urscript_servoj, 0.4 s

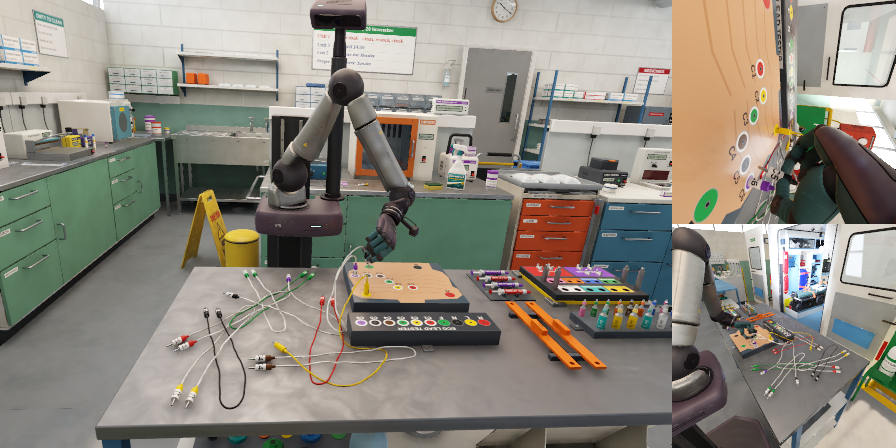R joints -46 38 20 115 -75 77 90, 371 216 87, 14 -74 -66, 98 18 1, 0, tips 18 35 106, 19 55 108, 7 45 63, -10 43 56, -22 42 50. Torso joints 700. Base. Camera 1384 43 506, -95 9 -30, 7 100 5
servoj([-0.8109, 0.6580, 0.3532, 2.0011, -1.3115, 1.3352, 1.5628])
rq_move(255)
set_thumb([0.018, 0.035, 0.106])
set_index([0.019, 0.055, 0.108])
set_middle([0.007, 0.045, 0.063])
set_ring([-0.010, 0.043, 0.056])
set_little([-0.022, 0.042, 0.050])
set_torso([0.700])
set_base([0.000, 0.000, 0.0000])

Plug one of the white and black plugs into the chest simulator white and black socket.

servoj([-0.8746, 0.7801, 0.3187, 1.9057, -1.2998, 1.4682, 1.4663])
set_thumb([0.019, 0.042, 0.103])
set_index([0.020, 0.048, 0.104])
set_ring([-0.010, 0.044, 0.056])
set_little([-0.022, 0.042, 0.051])
set_base([0.000, 0.000, -0.0001])
